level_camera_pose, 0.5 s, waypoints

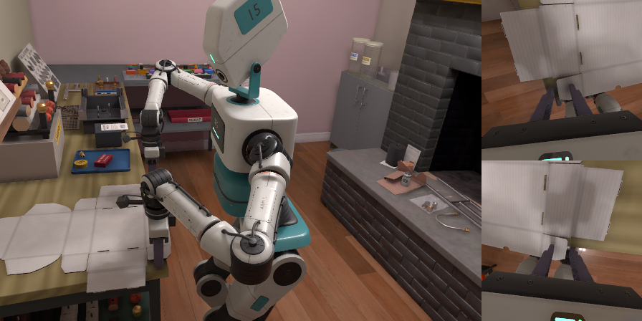R -264 716 1210, 4 98 -19, -23 19 95, 40. L -180 716 866, -5 98 18, -23 -19 96, 40. Base. Camera 1559, 3 43 90, 100 -7 0
R434679553504598481477519595040 L455679467495598518477481596040 B500500500

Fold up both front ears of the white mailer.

R434680552504598482477519596040 L455680467495598518477481596040 B500500501
